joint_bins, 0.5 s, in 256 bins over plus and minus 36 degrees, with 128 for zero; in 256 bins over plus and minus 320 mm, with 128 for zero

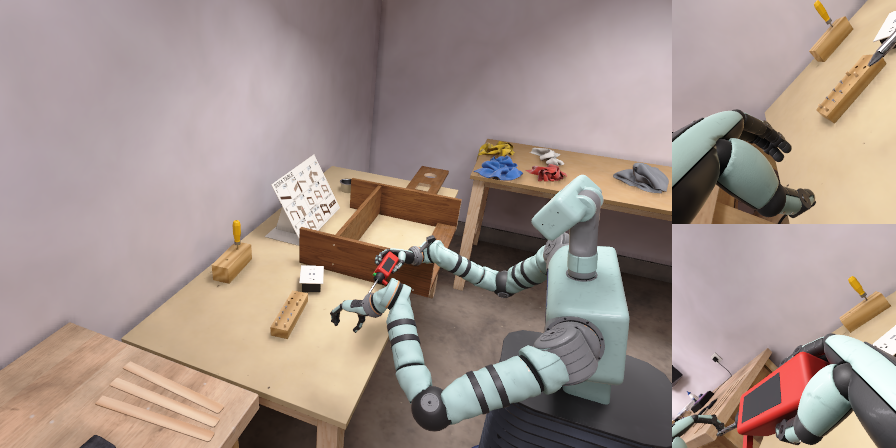R joints 33 29 -5 103 91 -42 61, 594 -113 966, 10 99 1, 99 -10 0, 33, tips -7 18 101, 19 60 105, 7 66 106. L joints 62 44 -36 105 59 -101 85, 623 154 911, 20 -1 -98, -98 -1 -20, 42, tips 13 -12 104, 17 -67 105, 4 -66 105. Torso joints 173. Base. Camera 280 1131 1787, 33 -82 -47, -92 -39 4

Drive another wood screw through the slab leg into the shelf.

128 128 128 128 128 128 128 57 128 128 128 128 128 128 128 128 128 128 128 128 128 128 128 128 133 128 128 128 128 128 128 128 128 128 128 128 147 128
